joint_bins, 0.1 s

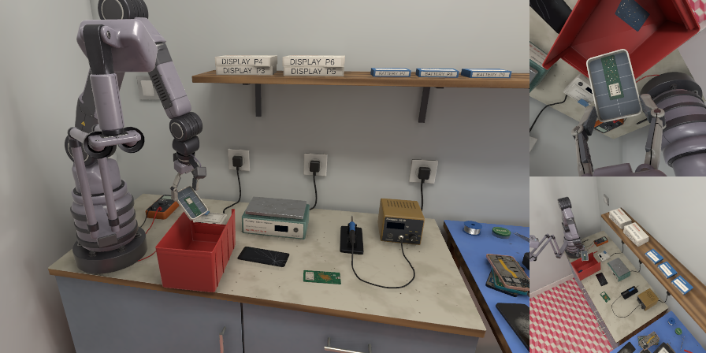R joints 50 22 137 -160 -35 5, 190 -165 981, 1 29 -96, -95 -29 -10, 59. Camera -104 -1027 1373, 50 78 -37, 84 -54 -1

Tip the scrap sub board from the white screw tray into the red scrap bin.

130 133 122 130 112 127 136
